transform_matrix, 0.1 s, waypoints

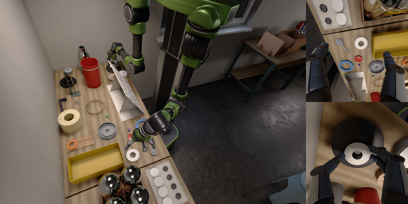R 38 -604 40, 1 1 -100, -21 98 1, 58, tips 0 -38 145, 12 37 147, -12 38 147. L 473 294 231, 0 0 -100, 83 -56 0, 126, tips 0 75 145, 12 -74 147, -12 -74 147. Base. Camera 766 570 1041, -52 -42 -74, -72 69 11
right matrix: -0.977 -0.212 0.005 0.038 -0.212 0.977 0.007 -0.604 -0.006 0.005 -1.000 0.040; gripper: 0.058; thumb: 0.000 -0.038 0.145; index: 0.012 0.037 0.147; middle: -0.012 0.038 0.147
left matrix: 0.563 0.826 -0.003 0.473 0.826 -0.563 0.000 0.294 -0.001 -0.002 -1.000 0.231; gripper: 0.126; thumb: 0.000 0.075 0.145; index: 0.012 -0.074 0.147; middle: -0.012 -0.074 0.147
base: 0.000 0.000 0.000

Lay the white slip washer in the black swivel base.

right matrix: -0.981 -0.196 0.001 0.036 -0.196 0.981 0.003 -0.604 -0.002 0.003 -1.000 0.036; gripper: 0.044; thumb: 0.000 -0.034 0.145; index: 0.012 0.032 0.147; middle: -0.012 0.034 0.146
left matrix: 0.566 0.825 -0.006 0.473 0.825 -0.566 0.000 0.294 -0.003 -0.005 -1.000 0.231
